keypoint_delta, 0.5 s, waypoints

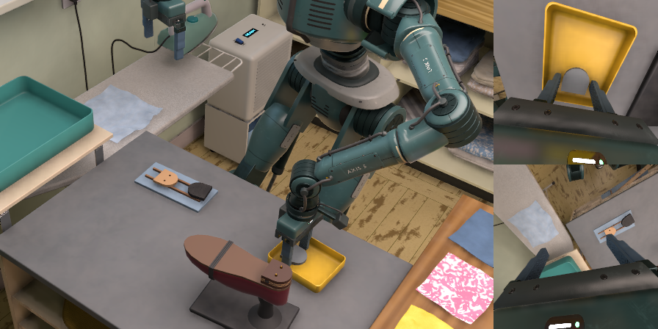R -139 850 1444, 0 100 0, 65 0 -76, 110. L 178 1113 1049, 1 100 0, -62 1 -78, 55. Camera 1132, 4 64 77, 100 -6 0

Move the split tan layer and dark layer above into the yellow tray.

L500474497495500495504500507
